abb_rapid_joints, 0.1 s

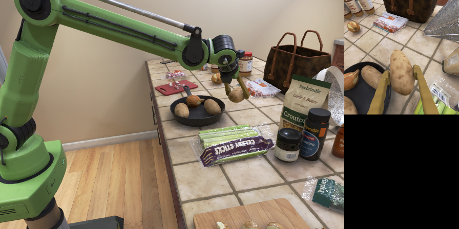R joints 9 33 111 31 68 -60, 952 -18 138, 43 41 -80, 70 -71 0, 62. Torso joints 188. Camera 579 -809 492, 11 88 -46, 98 -16 -8
MoveAbsJ [8.8,33.1,111.3,31.0,68.1,-59.6], vmax, fine, tool0;
g_MoveTo 61.8;
Set_torso [187.9];

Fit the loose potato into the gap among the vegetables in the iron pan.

MoveAbsJ [9.3,31.9,111.7,33.8,73.5,-68.5], vmax, fine, tool0;
g_MoveTo 52.5;
